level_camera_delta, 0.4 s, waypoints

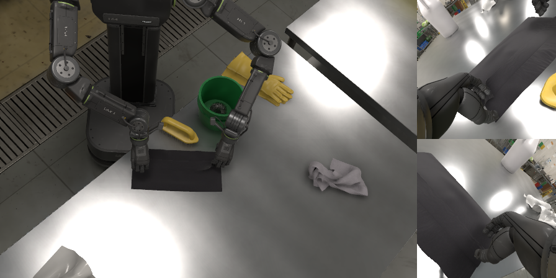R -2 1762 783, -2 99 17, 15 17 -97, 34, tips 13 16 104, 18 63 106, 3 63 105, -11 63 102, -23 65 91. L 271 1783 831, -11 97 23, 16 -21 96, 34, tips 12 -16 105, 18 -62 105, 3 -62 105, -10 -63 102, -24 -64 91. Camera 1811, 12 89 45, 99 -13 0

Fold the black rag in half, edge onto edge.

R500500500500500500501t500500500i500500500m500500500r500500500l500500500 L499492495500502499500t500499500i500500500m501500500r500500500l500500500
